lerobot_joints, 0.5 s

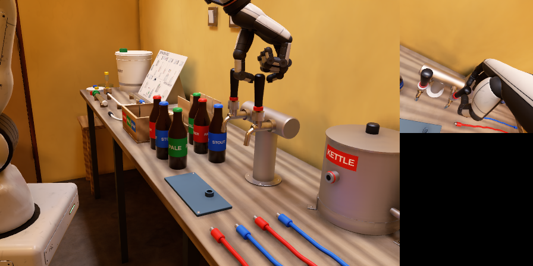R joints -15 7 89 -19 57 -9, 660 175 306, -1 -1 -100, 98 19 -1, 17, tips 24 39 154, 24 94 157, 9 61 105, -14 57 93, -31 57 83. Torso joints 412. Base. Camera 449 -704 467, 7 95 -31, 100 -6 1
{"j1.pos": -15.5, "j2.pos": 6.7, "j3.pos": 88.6, "j4.pos": -19.4, "j5.pos": 56.5, "j6.pos": -8.8, "grip.pos": 12, "thumb_x.pos": 23.8, "thumb_y.pos": 39.3, "thumb_z.pos": 154.3, "index_x.pos": 24.3, "index_y.pos": 93.8, "index_z.pos": 156.5, "middle_x.pos": 9.2, "middle_y.pos": 61.3, "middle_z.pos": 104.9, "ring_x.pos": -13.8, "ring_y.pos": 56.8, "ring_z.pos": 93.3, "little_x.pos": -30.9, "little_y.pos": 56.7, "little_z.pos": 83.1, "t1.pos": 412.0, "forward.pos": 0.0, "left.pos": 0.0, "turn_left.pos": 0.0}

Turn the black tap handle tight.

{"j1.pos": -7.2, "j2.pos": 12.3, "j3.pos": 82.0, "j4.pos": 7.4, "j5.pos": 67.4, "j6.pos": -64.7, "grip.pos": 12, "thumb_x.pos": 23.7, "thumb_y.pos": 39.4, "thumb_z.pos": 154.3, "index_x.pos": 24.0, "index_y.pos": 92.9, "index_z.pos": 156.4, "middle_x.pos": 9.2, "middle_y.pos": 61.5, "middle_z.pos": 104.6, "ring_x.pos": -14.1, "ring_y.pos": 56.7, "ring_z.pos": 94.1, "little_x.pos": -30.0, "little_y.pos": 55.6, "little_z.pos": 83.7, "t1.pos": 412.0, "forward.pos": -0.1, "left.pos": 0.0, "turn_left.pos": 0.0}
